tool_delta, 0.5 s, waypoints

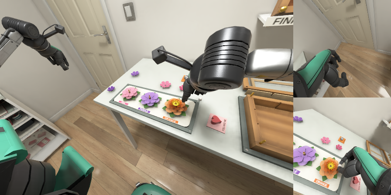R 101 259 253, -17 98 12, 50 -2 87, 0, tips 15 35 124, 16 57 125, 7 44 65, -10 42 58, -22 41 53. L -467 193 503, 2 100 0, 50 -1 -86, 24, tips 16 -20 106, 16 -74 108, 6 -44 74, -10 -40 66, -21 -39 60. Base. Head 31 30. Camera 1165, -10 69 72, 99 15 0

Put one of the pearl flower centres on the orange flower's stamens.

R510499512500500500499t501506498i501494498m500500500r500500500l500500500 L500500500500500500501t500500500i500500500m500500500r500500500l499499499 B500500500
